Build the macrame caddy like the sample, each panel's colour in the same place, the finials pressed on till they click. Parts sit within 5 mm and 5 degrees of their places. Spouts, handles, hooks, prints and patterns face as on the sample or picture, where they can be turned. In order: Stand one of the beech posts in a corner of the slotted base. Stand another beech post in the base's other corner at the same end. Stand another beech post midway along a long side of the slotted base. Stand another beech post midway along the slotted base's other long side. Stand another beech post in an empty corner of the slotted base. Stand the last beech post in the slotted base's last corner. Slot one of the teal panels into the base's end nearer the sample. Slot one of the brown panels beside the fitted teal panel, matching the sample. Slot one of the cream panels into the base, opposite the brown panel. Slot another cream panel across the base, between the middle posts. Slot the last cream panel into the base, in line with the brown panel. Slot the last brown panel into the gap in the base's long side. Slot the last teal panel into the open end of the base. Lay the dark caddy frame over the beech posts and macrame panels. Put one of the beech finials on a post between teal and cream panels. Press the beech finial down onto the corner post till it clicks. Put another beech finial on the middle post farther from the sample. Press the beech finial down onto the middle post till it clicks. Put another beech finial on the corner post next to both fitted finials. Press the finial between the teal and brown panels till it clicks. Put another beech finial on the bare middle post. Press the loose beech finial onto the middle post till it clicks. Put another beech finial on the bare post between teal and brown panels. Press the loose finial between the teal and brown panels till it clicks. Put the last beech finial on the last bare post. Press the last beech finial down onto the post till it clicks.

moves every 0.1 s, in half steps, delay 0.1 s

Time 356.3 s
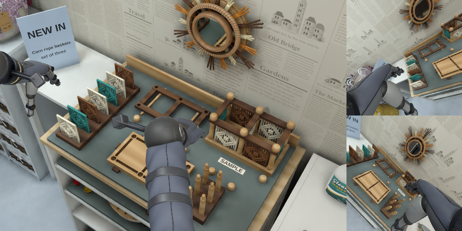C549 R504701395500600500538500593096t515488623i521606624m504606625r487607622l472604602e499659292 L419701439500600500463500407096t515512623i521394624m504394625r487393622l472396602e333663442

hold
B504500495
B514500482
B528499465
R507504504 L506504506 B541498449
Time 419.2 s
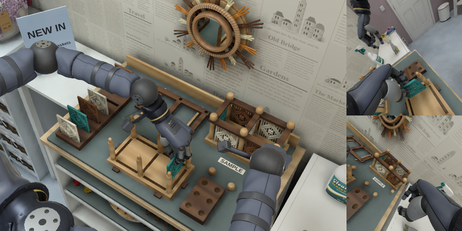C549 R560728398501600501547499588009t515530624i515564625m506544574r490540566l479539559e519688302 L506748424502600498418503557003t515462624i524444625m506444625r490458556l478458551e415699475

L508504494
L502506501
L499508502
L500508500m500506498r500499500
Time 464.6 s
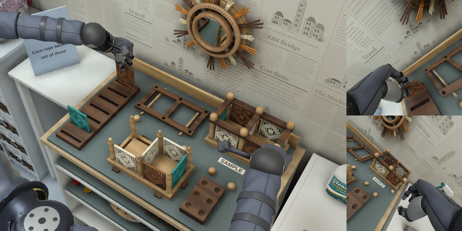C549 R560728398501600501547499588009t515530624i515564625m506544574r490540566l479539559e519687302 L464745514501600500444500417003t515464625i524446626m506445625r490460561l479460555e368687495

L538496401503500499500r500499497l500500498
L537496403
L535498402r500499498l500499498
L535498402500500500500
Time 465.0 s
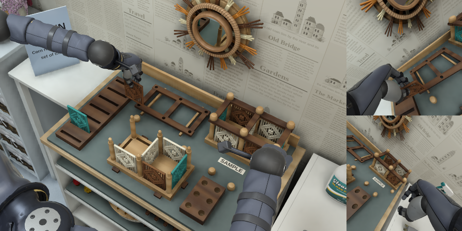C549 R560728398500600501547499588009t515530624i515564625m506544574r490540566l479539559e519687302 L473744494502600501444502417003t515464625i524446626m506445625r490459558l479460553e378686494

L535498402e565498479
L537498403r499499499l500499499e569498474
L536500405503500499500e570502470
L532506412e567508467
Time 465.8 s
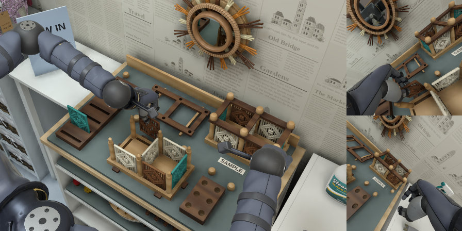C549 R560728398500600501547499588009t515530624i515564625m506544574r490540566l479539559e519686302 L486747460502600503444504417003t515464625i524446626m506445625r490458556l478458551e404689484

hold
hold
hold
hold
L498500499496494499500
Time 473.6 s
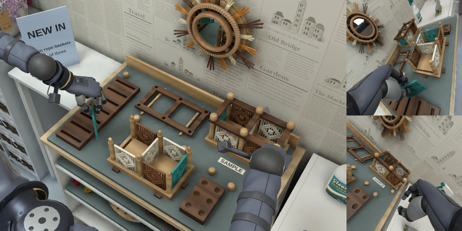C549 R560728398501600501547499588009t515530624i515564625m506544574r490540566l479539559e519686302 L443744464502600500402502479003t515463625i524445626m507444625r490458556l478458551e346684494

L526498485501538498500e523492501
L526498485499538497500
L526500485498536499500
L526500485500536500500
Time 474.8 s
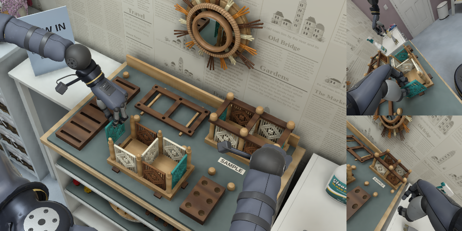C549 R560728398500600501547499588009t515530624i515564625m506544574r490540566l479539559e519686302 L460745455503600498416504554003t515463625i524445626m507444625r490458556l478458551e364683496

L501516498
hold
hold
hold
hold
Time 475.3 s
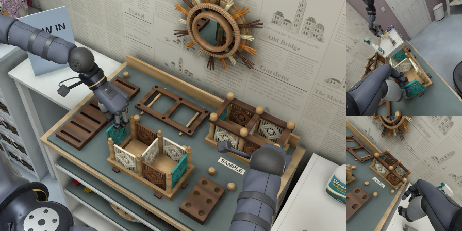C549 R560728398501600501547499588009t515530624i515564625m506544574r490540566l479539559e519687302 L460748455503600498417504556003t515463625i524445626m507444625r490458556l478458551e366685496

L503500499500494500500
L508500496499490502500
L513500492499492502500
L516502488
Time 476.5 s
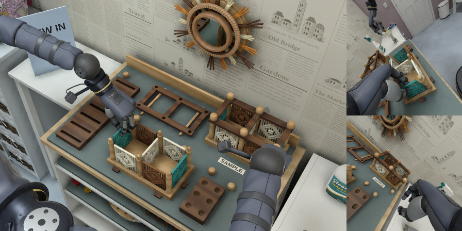C549 R560728398500600501547499588009t515530624i515564625m506544574r490540566l479539559e519687302 L465750452502600498414503552003t515463625i524445626m507444625r490458556l478458551e372686495

L500516500t503486495m499507496r500499500
L500514500
L500508500
hold
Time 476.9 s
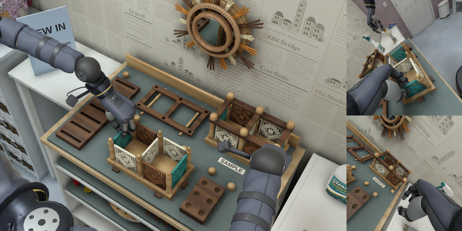C549 R560728398500600501547499588009t515530624i515564625m506544574r490540566l479539559e519687302 L465754452502600498414503552003t515463625i524445626m506444625r490457556l478458551e372687495

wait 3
L497502501t501493498i499504499m500503499
Lt499500500i500501500m500501500e500494500
L500502500t500502500i500499500m500499500
Lt500503500i500497500m500497500
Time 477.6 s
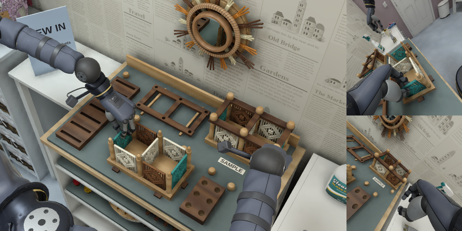C549 R560728398500600501547499588009t515530624i515564625m506544574r490540566l479539559e519686302 L465754452502600498414503552004t515464625i524445627m506444625r490457556l478458551e372687495

Lt501503500i500496500m500496500
L500498500t501507500i499489500m500492500r500501502l500501501
L500490500t500505500i500492499m500495500r500500504l500500503
L498478499m500496500r500501504l500501504
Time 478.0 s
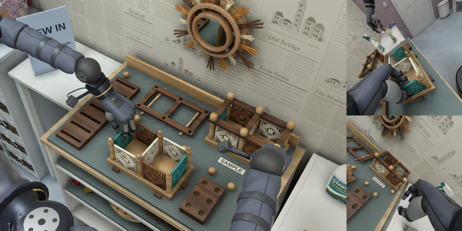C549 R560728398500600501547499588009t515530624i515564625m506544574r490540566l479539559e519686302 L465754452502600498414503552013t515468625i524440626m506439625r490457556l478458551e372687495

L498462499i500499499m500499500r500502507
L500448500l501503504
L500440500l501502503
L500440500t500499499r500500502l501501503
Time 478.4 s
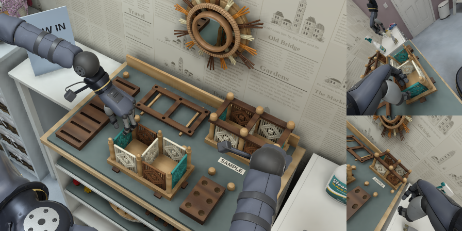C549 R560728398500600501547499588009t515530624i515564625m506544574r490540566l479539559e519686302 L465747452503600498414503552021t515471625i524435625m506436625r490460564l478460556e371684495

L500458500e501476498
L500480500r500500501l500500502
hold
hold
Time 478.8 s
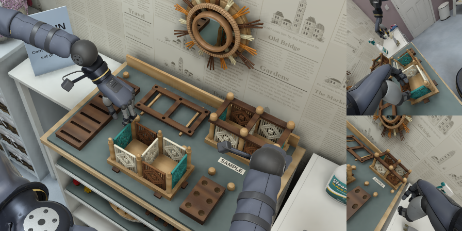C549 R560728398500600501547499588009t515530624i515564625m506544574r490540566l479539559e519686302 L465738452502600498414503552020t515470624i524435625m506436625r490460566l479461559e371679495

hold
hold
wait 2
Lt500502501i500498501
Lt500510502i499488502m499508494
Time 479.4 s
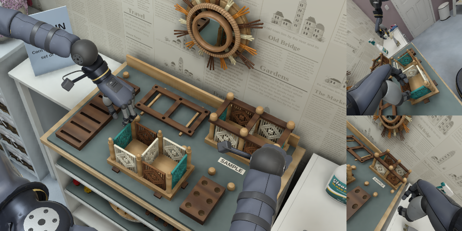C549 R560728398500600501547499588009t515530624i515564625m506544574r490540566l479539559e519686302 L465738452502600498414503552020t515470624i524435625m506436625r490460566l478461560e371679495

Lt500524502i497474502m499519477
Lt500535500i496466499m499520461
Lt500532497i493471496m501511459
Li494484496m501503475
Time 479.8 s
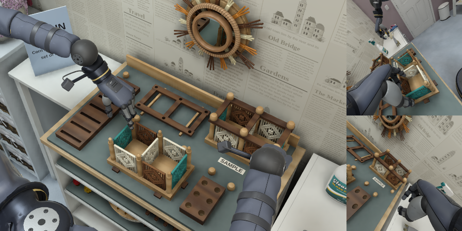C549 R560728398500600501547499588009t515530624i515564625m506544574r490540566l479539559e519686302 L465738452502600498414503552053t515499626i521405627m506456594r490460566l478461560e371679495

Lm501501490
Lm500500495
hold
hold
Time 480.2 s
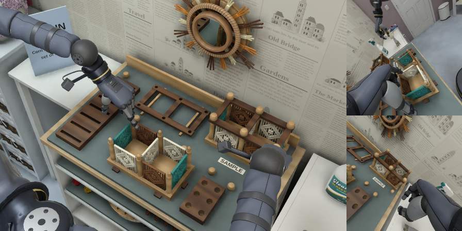C549 R560728398500600501547499588009t515530624i515564625m506544574r490540566l479539559e519686302 L465738452502600498414503552071t515512623i515394624m506457576r490460566l478461560e371679495

L505494506t500487502i499508502
L513490512503500497500t500483502i499511502
L528500530510502495500t500485501i500513501
L544518545515502492500t500490500i500512500
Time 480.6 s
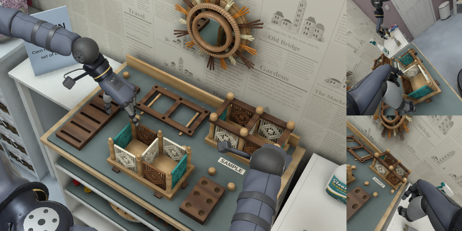C549 R560728398500600501547499588009t515530624i515564625m506544574r490540566l479539559e519686302 L467737454504600500415503552054t515499625i515404626m506457574r490460566l478461560e371679495

L555534557516502490500t500491500i500510500
L562542563518502489500t500487500i500511500e538516493
L564546564520502490500t500489500i500511500
L564546564521502488500t500491500i500511500
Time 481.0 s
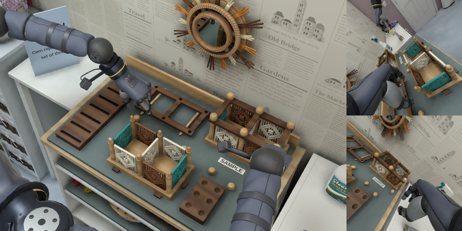C549 R560728398501600501547499588009t515530624i515564625m506544574r490540566l479539559e519686302 L477743465509599510416503554037t515488625i515416626m506457574r490460566l478461560e378682494

L562548563521502488500t500502500i500502500
L563548566521502488500t501496499i501506499m500500499r500500499l501499499
L563548566521502488500t500497500i500505500m501500500r501500500l501500500e543534482
L560550563519502487500r500500501e548536480
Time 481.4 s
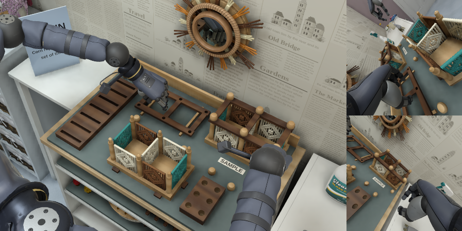C549 R560728398501600501547499588009t515530624i515564625m506544574r490540566l479539559e519686302 L492754482518595526417501555025t515481625i515425625m506457574r490460566l479461559e387689492

L553554552516502490500t500498500i500502500m500500501r500500501
L540556540513502492500t501492498i501508498m500500499r500500498l500500499
L524546524t500499500i500501500m499500500r500500499l500499500
L509532511505500497500i500499500
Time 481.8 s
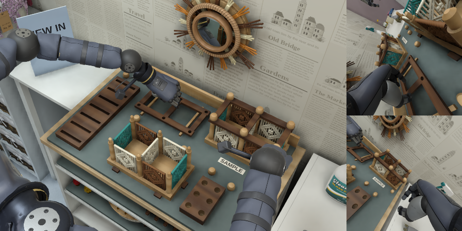C549 R560728398500600501547499588009t515530624i515564625m506544574r490540566l479539559e519686302 L502764492524591534418500557019t515477624i516430625m506457574r490460566l479461560e396698487

L501516503i499496501r500500501l500500501
hold
hold
hold
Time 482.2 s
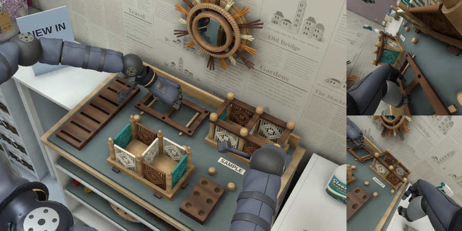C549 R560728398501600501547499588009t515530624i515564625m506544574r490540566l479539559e519686302 L503768493525590536418500557020t515477625i515429625m506457574r490460566l479461560e397701486

hold
L500506500
L500512500498498499500
L500518500
L500518500t500494500i500505500
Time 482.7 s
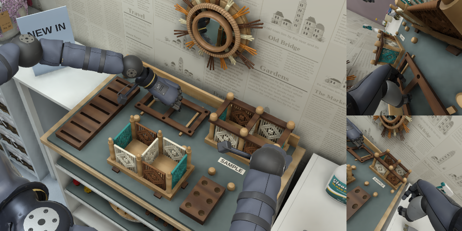C549 R560728398500600501547499588009t515530624i515564625m506544574r490540566l479539559e519686302 L503770493525590536417500556020t515478625i515429626m506457574r490460566l479461560e398702485

L500516500t500493500
L500510500t500493500i500506500
Lt500494500i500506500
L500502500t500495500i500506500
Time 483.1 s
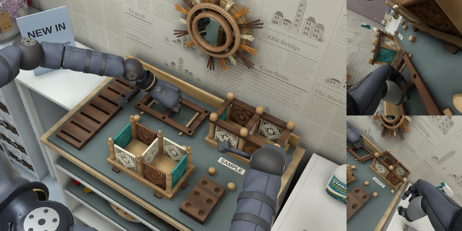C549 R560728398500600501547499588009t515530624i515564625m506544574r490540566l479539559e519686302 L503773493524590536417500556010t515471625i515434626m506457574r490460566l479461560e398704485

Lt500495500i500506500
Li501506500
Lt500493498i501507498l500500499
Lt502483494i503516494m500500498r500500498l500500497
Lt503473488i504525488m501500497r500500497l501500497
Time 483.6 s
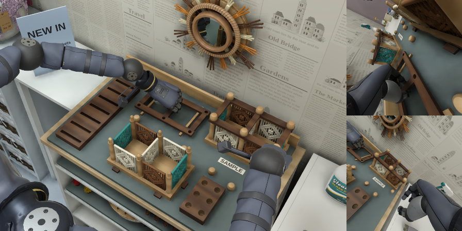C549 R560728398500600501547499588009t515530624i515564625m506544574r490540566l479539559e519686302 L503773493525590536417500556005t515468625i516438626m506457574r490460566l479461560e398704484

L498498499t503471487i505527487
L498488499t503471488i504528487m500500497r500500497l501499497
L500472500t502472488i502528487m500500497r500500497
L499446496i505527488m500500497e496462511
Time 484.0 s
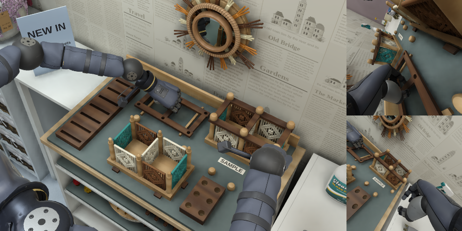C549 R560728398500600501547499588009t515530624i515564625m506544574r490540566l479539559e519686302 L503772493524590536417500556003t515466624i516440625m507457571r490460563l479461557e398704485

L497422489m500500497r500500497l500500498e491446516
L491408476e486436519
L485406460m500500497r500499497l500500498e482436517
L480416443e479434514
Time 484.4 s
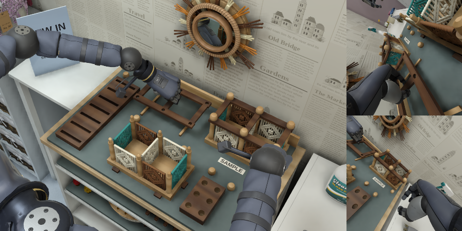C549 R560728398500600501547499588009t515530624i515564625m506544574r490540566l479539559e519686302 L503758490525590536417500556003t515466624i515440625m506457567r491460559l479460554e395694488

L477430428501502498500
L473446414m500499498r499499498l500499499
L469460406498500499500
L468474402
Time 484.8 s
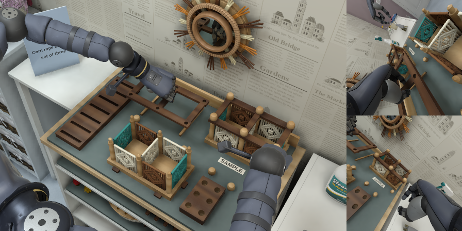C549 R560728398500600501547499588009t515530624i515564625m506544574r490540566l479539559e519687302 L499744478526590536418501557003t515466624i515439625m507457565r491459558l479460553e391681490

L467484399m500499499r500498499l500499499
L467488399
L469492400
L469498406498500499500e524502489
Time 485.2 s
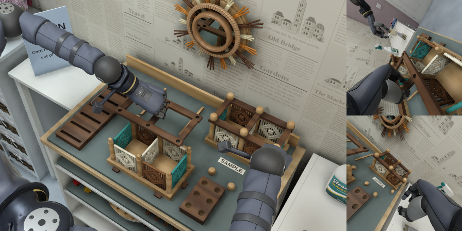C549 R560728398500600501547499588009t515530624i515564625m506544574r490540566l479539559e519687302 L491738455526590536417501556004t515466624i515439625m507455563r490457556l478458551e391678490

L473504418
L481512446
L489516474
L497512491
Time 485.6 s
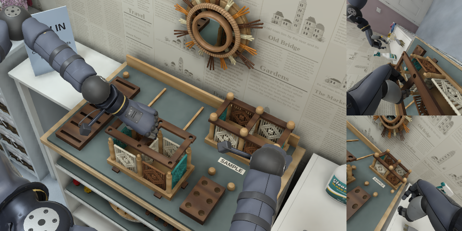C549 R560728398500600501547499588009t515530624i515564625m506544574r490540566l479539559e519686302 L486739438526590535417502556004t515466624i515439625m507455563r490457556l478458551e396680488

hold
hold
L500498500500502500500
hold
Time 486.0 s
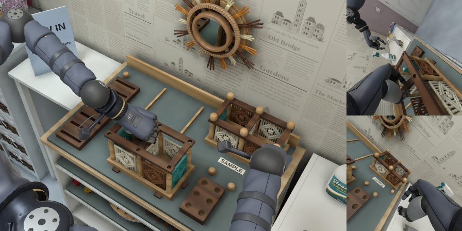C549 R560728398500600501547499588009t515530624i515564625m506544574r490540566l479539559e519686302 L486741437526590535417502556004t515466624i515439625m507455563r490457556l478458551e397681488

hold
hold
L499506502499498502500
L500512500499498504500
L498516499499500504500
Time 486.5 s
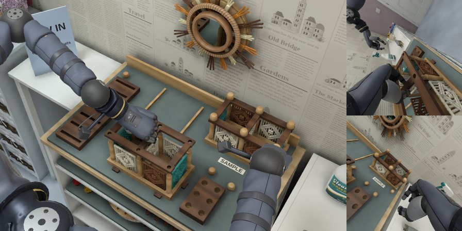C549 R560728398500600501547499588009t515530624i515564625m506544574r490540566l479539559e519686302 L486741437526590535418502557004t515466624i515439625m507455563r490457556l478458551e397681488

L500514500
L499512502
L498510499
L498508499
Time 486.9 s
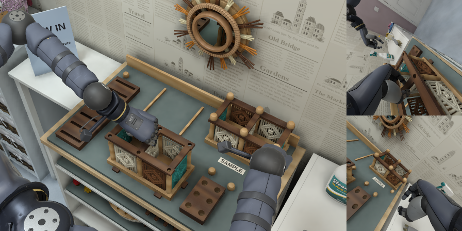C549 R560728398500600501547499588009t515530624i515564625m506544574r490540566l479539559e519686302 L486744437524591534418501557004t515466624i515439625m507455563r490457556l478458551e397683488

L500508500
L500512500
L500514500
L499514502
